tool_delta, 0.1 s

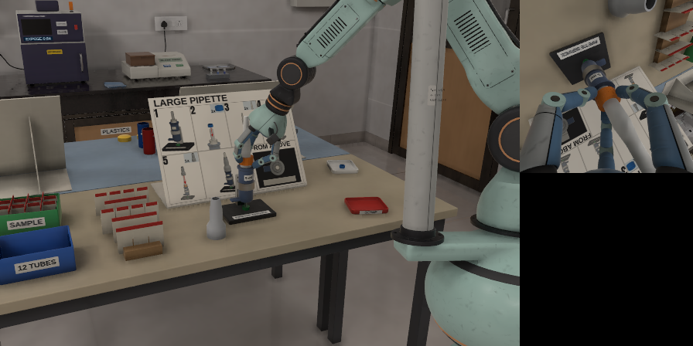R -24 402 1199, -43 88 18, -82 -47 33, 34, tips 0 -24 145, 22 12 146, -22 13 147. Base. Camera 555, 0 35 94, 100 -1 0

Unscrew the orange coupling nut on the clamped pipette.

R498500500500511479485t500504499i489494495m514495495 B500500500
